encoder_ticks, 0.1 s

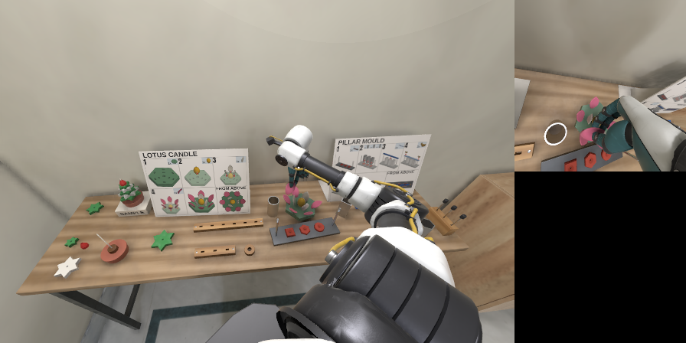R joints 1 62 103 47 -98 79, 362 -522 172, -18 33 -93, 30 -88 -37, 1, tips 15 38 124, 24 54 125, 6 54 126, -10 42 56, -22 41 51. Torso joints 460. Base. Head -42 42. Camera 52 -62 728, 55 -49 -67, -66 -75 0
2055,2749,3225,2577,933,2946,1,15,38,124,24,54,125,6,54,126,-10,42,56,-22,41,51,460,0,0,2048,1575,2529

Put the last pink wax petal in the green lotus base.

2140,2732,3053,2556,907,2829,0,16,53,119,23,48,123,6,45,122,-10,42,56,-21,41,51,460,0,0,2048,1577,2529
